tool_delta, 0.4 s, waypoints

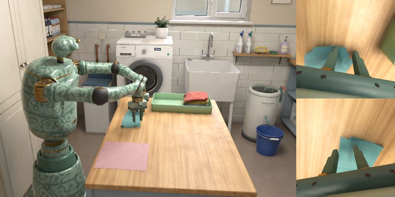R -55 732 1542, 0 100 0, -89 0 -46, 36. L -42 759 1747, 0 100 -1, 100 0 -8, 34. Base. Camera 778, 0 36 93, 100 -1 0

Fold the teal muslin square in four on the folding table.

R500493500500500446500 L500500500 B500500500
